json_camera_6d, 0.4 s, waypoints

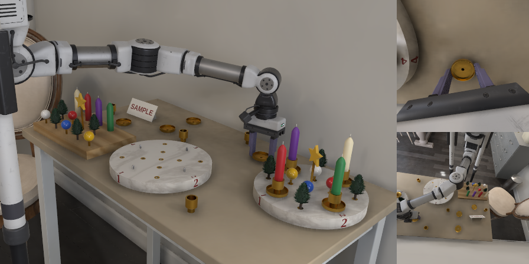R 187 66 1366, -4 93 37, -80 -24 54, 52. Base. Camera 575, 5 -93 -37
{"arm": {"position": [0.187, 0.066, 1.366], "rotation": [-0.595, 0.274, -0.755, -0.803, -0.244, 0.544], "gripper": 0.052}, "base": [0.000, 0.000, 0.000]}

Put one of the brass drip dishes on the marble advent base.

{"arm": {"position": [0.079, 0.042, 1.273], "rotation": [-0.596, 0.274, -0.755, -0.802, -0.243, 0.545], "gripper": 0.042}, "base": [0.000, 0.000, 0.000]}
